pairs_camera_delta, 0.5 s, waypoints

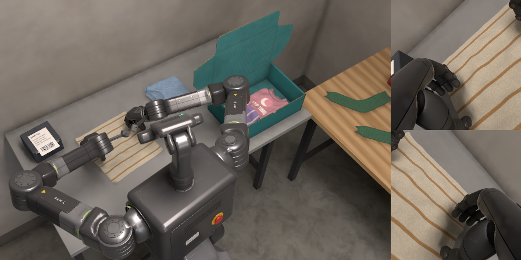R -240 -3 1891, -5 60 80, -77 -53 35, 50, tips 15 14 124, 21 79 125, 4 79 125, -12 79 122, -27 81 109. L -376 88 1817, -4 59 81, 53 69 -48, 50, tips 15 -14 124, 21 -79 125, 4 -80 125, -12 -80 122, -27 -81 109. Base. Camera 1560, 3 -60 -80

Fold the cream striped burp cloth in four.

R: position x=-5 y=+12 z=+24 grip=+1 thumb thumb_x=-1 thumb_y=-1 thumb_z=+1 index index_x=+0 index_y=+0 index_z=+0 middle middle_x=+0 middle_y=+0 middle_z=+0 ring ring_x=+0 ring_y=+0 ring_z=+0 little little_x=+0 little_y=+0 little_z=+0 | L: position x=-4 y=+13 z=+25 grip=+1 thumb thumb_x=+0 thumb_y=+0 thumb_z=+0 middle middle_x=+0 middle_y=-1 middle_z=+0 ring ring_x=+0 ring_y=+0 ring_z=+0 little little_x=+0 little_y=+0 little_z=+0 | base forward=+0 left=+0 turn_left=+0.0
